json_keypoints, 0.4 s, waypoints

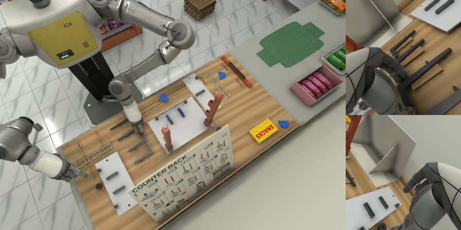R 650 -212 986, 20 10 -97, 85 47 23, 49, tips 11 6 134, 16 96 135, 7 47 80, -11 43 71. L 543 67 809, 4 0 -100, -100 6 -4, 57, tips 13 -14 134, 25 -87 135, 7 -87 135, -11 -43 71. Base. Camera 920 67 1701, -33 19 -92, 54 84 -2
{"right": {"points": [625.8, -224.0, 1103.0, 620.4, -227.9, 978.3, 679.1, -195.1, 993.9], "thumb": [11.3, 6.3, 133.7], "index": [16.1, 95.8, 135.5], "middle": [7.1, 47.3, 80.1], "ring": [-10.7, 43.3, 70.9]}, "left": {"points": [538.0, 67.0, 929.0, 504.4, 68.7, 807.5, 581.3, 64.3, 810.7], "thumb": [12.6, -14.0, 134.1], "index": [25.2, -87.2, 135.0], "middle": [6.9, -87.4, 135.3], "ring": [-10.6, -43.5, 71.2]}, "base": [0.0, 0.0, 0.000]}

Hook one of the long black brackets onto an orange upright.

{"right": {"points": [626.3, -224.4, 1102.8, 620.9, -228.2, 978.1, 679.6, -195.4, 993.7], "thumb": [11.2, 5.6, 133.6], "index": [16.6, 96.1, 135.4], "middle": [7.1, 47.3, 80.2], "ring": [-10.6, 43.3, 71.0]}, "left": {"points": [537.8, 66.6, 927.7, 508.9, 68.0, 806.4, 576.6, 64.2, 809.3], "thumb": [13.5, -18.8, 134.1], "index": [25.2, -82.2, 135.0], "middle": [6.9, -82.2, 135.3], "ring": [-10.6, -43.7, 71.8]}}
